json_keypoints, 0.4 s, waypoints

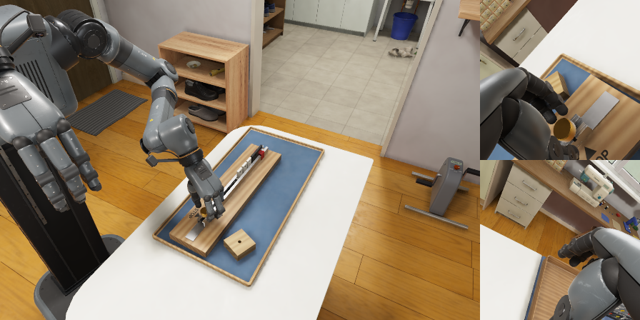R 502 -51 1236, 0 0 -100, 100 0 0, 96, tips 17 -13 122, 29 106 123, 6 107 125, -18 107 121. L 463 230 869, -1 0 -100, -100 8 1, 39, tips 17 -19 123, 26 -75 125, 6 -75 125, -13 -40 66. Base. Camera 908 -149 1541, -49 58 -65, 76 65 0
{"right": {"points": [502.5, -51.3, 1356.0, 444.5, -51.4, 1236.0, 560.5, -51.4, 1236.0], "thumb": [16.9, -12.7, 121.9], "index": [29.1, 106.0, 123.5], "middle": [5.6, 107.0, 124.6], "ring": [-18.0, 106.8, 121.1]}, "left": {"points": [464.3, 230.2, 989.4, 433.5, 232.5, 869.7, 492.3, 227.6, 869.1], "thumb": [16.8, -19.3, 123.2], "index": [26.1, -75.0, 125.0], "middle": [5.6, -74.7, 124.7], "ring": [-13.1, -40.3, 66.4]}, "base": [0.0, 0.0, 0.000]}

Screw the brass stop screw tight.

{"right": {"points": [502.9, -51.8, 1355.8, 444.9, -51.9, 1235.8, 560.9, -51.9, 1235.8]}, "left": {"points": [466.5, 229.0, 988.9, 444.4, 207.3, 869.1, 485.0, 251.0, 868.6], "thumb": [16.9, -19.2, 123.3], "index": [26.5, -75.5, 125.0], "middle": [5.6, -74.6, 124.7], "ring": [-13.2, -40.5, 66.4]}}
